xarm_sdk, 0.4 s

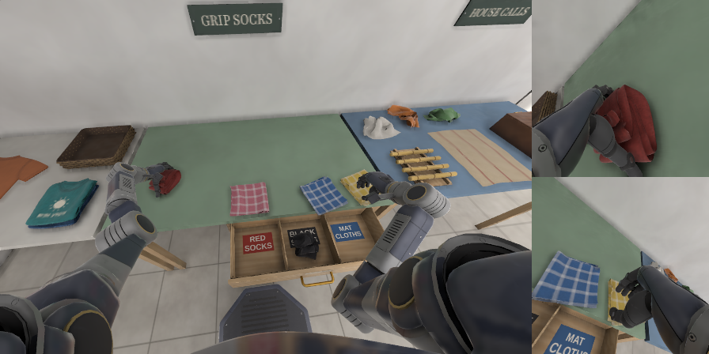R 428 -413 933, 17 -1 -98, 98 -5 17, 31, tips 15 23 124, 21 70 126, 4 70 125, -13 70 122, -27 72 109. L 666 411 801, 2 0 -100, -98 19 -2, 96, tips 15 32 111, 21 -124 112, 4 -125 113, -13 -126 109, -29 -119 91. Base. Camera 108 -9 1491, 61 -7 -79, -12 -99 0
right.set_servo_cartesian([428.2, -413.1, 932.6, 170.0, 0.1, 86.9])
right.set_gripper_position(278)
right.move_thumb(15.5, 23.4, 124.1)
right.move_index(20.7, 69.5, 125.6)
right.move_middle(3.9, 70.1, 125.5)
right.move_ring(-12.6, 70.2, 121.6)
right.move_little(-27.4, 72.4, 109.3)
left.set_servo_cartesian([665.9, 410.6, 800.9, -178.8, 0.0, -100.7])
left.set_gripper_position(850)
left.move_thumb(15.5, 32.5, 110.5)
left.move_index(21.0, -124.1, 112.2)
left.move_middle(4.0, -125.3, 112.7)
left.move_ring(-12.9, -125.8, 108.9)
left.move_little(-28.9, -118.9, 90.5)
base.move(0.0, 0.0, 0.0)

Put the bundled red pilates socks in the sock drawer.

right.set_servo_cartesian([428.3, -413.3, 932.5, 169.9, 0.0, 86.9])
right.set_gripper_position(279)
right.move_thumb(15.5, 23.5, 124.1)
right.move_middle(3.9, 69.6, 125.5)
right.move_ring(-12.5, 69.9, 121.6)
right.move_little(-27.5, 72.5, 109.4)
left.set_servo_cartesian([665.4, 410.0, 806.4, -178.8, 0.0, -100.7])
left.move_thumb(15.4, 21.3, 117.5)
left.move_index(21.0, -102.9, 125.3)
left.move_middle(3.9, -105.1, 125.5)
left.move_ring(-12.9, -104.9, 121.3)
left.move_little(-28.1, -101.8, 103.9)
base.move(0.1, 0.0, 0.0)
